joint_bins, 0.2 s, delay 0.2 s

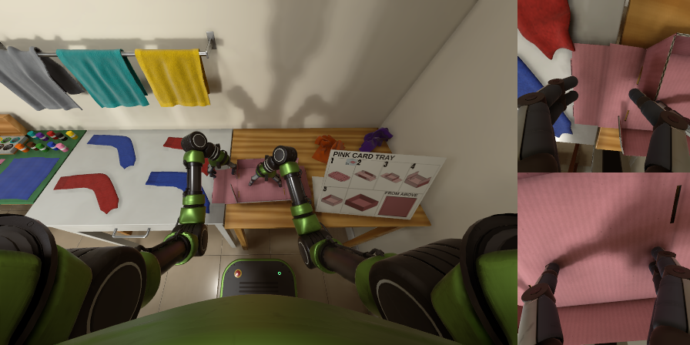R joints -15 12 97 38 -96 113, 518 -33 16, 1 -1 -100, 2 -100 1, 126, tips 0 -75 145, 12 74 147, -12 74 147. L joints 3 16 100 43 -107 109, 551 171 59, 0 0 -100, 9 -100 0, 73, tips 0 46 146, 12 -44 147, -12 -45 147. Torso joints 557. Base. Head 0 57. Camera 100 1 770, 54 0 -84, 0 -100 0

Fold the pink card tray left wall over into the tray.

128 128 128 128 128 128 237 128 128 128 128 128 128 128 128 128 134 126 128 130 130 127 144 128 126 128 128 130 128 128 130 128 128 128 128 128 128 128
